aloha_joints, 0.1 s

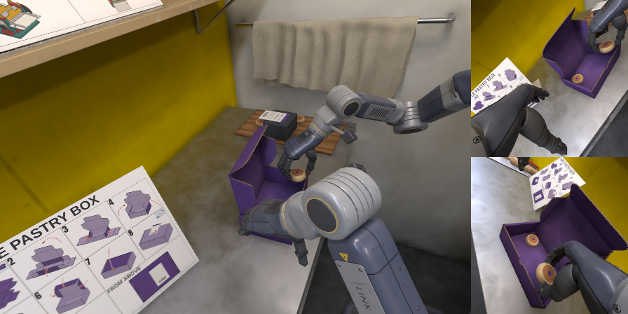R joints 44 44 -75 108 39 -75 10, 471 -70 115, 3 1 -100, 79 61 3, 42, tips 15 16 125, 24 73 125, 6 73 125, -10 42 59, -22 41 53. L joints 61 40 -55 126 45 -102 9, 416 218 194, 0 0 -100, -95 32 0, 96, tips 15 12 123, 21 -106 124, 4 -106 125, -13 -107 122, -28 -104 102. Torso joints 636. Base. Camera 295 493 640, 45 -65 -61, -87 -49 -12
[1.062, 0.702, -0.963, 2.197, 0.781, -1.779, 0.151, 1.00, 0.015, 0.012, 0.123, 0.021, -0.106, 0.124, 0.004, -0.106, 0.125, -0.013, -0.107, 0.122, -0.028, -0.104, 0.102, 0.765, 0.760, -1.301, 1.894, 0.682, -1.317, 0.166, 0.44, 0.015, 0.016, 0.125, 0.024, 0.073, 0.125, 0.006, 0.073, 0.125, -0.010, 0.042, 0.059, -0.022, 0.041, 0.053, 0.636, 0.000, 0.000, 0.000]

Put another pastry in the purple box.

[1.062, 0.702, -0.963, 2.197, 0.781, -1.778, 0.150, 1.00, 0.015, 0.012, 0.123, 0.021, -0.105, 0.124, 0.004, -0.105, 0.125, -0.013, -0.107, 0.121, -0.029, -0.104, 0.102, 0.715, 0.675, -1.320, 1.903, 0.450, -1.239, 0.320, 0.28, 0.015, 0.022, 0.124, 0.023, 0.069, 0.125, 0.006, 0.069, 0.124, -0.010, 0.042, 0.059, -0.021, 0.041, 0.053, 0.636, 0.000, 0.000, 0.000]
